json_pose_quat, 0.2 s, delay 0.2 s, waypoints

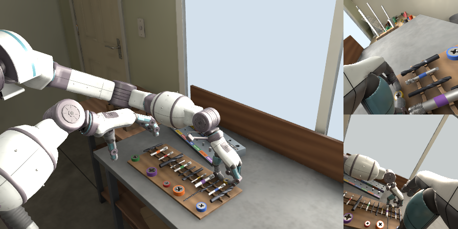R 577 162 282, 12 38 -92, 58 72 37, 119, tips 21 -14 152, 30 130 154, 6 130 154. L 809 416 8, 3 -4 -100, -94 34 -4, 7, tips 24 -37 133, 27 -75 135, 9 -54 85. Base. Camera 1068 -556 790, -40 81 -44, 91 42 -5
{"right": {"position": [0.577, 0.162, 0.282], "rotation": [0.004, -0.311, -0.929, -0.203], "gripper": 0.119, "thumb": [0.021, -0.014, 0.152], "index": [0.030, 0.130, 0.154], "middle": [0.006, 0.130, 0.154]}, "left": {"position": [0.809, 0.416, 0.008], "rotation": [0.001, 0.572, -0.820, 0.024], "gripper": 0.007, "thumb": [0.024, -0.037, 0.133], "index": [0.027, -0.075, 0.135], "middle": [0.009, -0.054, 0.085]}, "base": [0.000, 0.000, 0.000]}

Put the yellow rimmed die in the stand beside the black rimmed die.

{"right": {"position": [0.578, 0.162, 0.282], "rotation": [0.003, -0.315, -0.927, -0.203], "middle": [0.006, 0.130, 0.155]}, "left": {"position": [0.809, 0.416, 0.011], "rotation": [0.004, 0.567, -0.823, 0.028], "gripper": 0.000, "thumb": [0.025, -0.041, 0.132], "index": [0.027, -0.070, 0.133], "middle": [0.009, -0.054, 0.081]}, "base": [0.001, 0.000, 0.001]}
